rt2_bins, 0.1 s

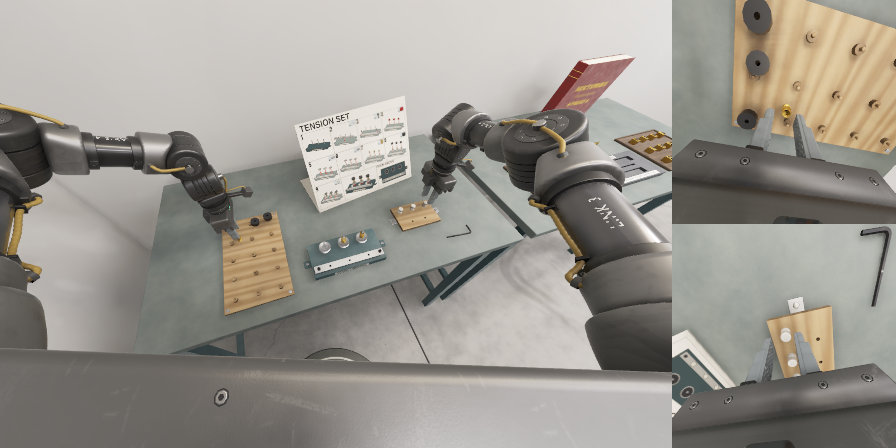R 677 -307 57, 0 0 -100, -94 -33 0, 29. L 510 335 57, 0 -1 -100, -94 -33 0, 28. Base. Camera 123 4 644, 59 2 -81, 3 -100 0

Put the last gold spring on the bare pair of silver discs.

0 128 128 128 128 128 128 188 128 128 128 128 128 128 190 128 128 128
